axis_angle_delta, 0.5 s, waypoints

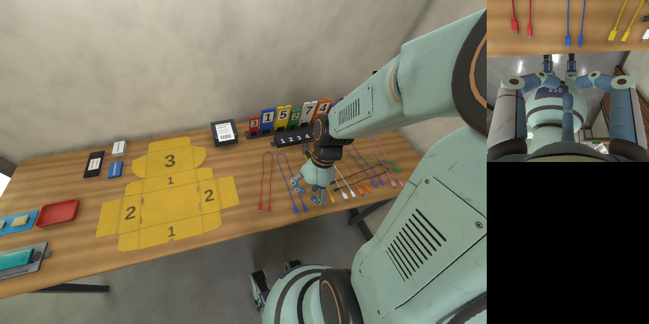R 249 -82 954, -18 2 -98, -54 -84 9, 26, tips 0 -21 133, 18 11 133, -18 11 133. Base. Camera 43 193 1509, 56 -14 -82, -24 -97 0

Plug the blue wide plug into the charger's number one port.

position: 0.3 0.0 -14.0; rotation: -0.02 0.84 -0.54 0.1; gripper: 2.6; thumb: 0.0 0.0 0.0; index: 0.0 0.0 0.0; middle: 0.0 0.0 0.0
base: 0.0 0.0 0.0
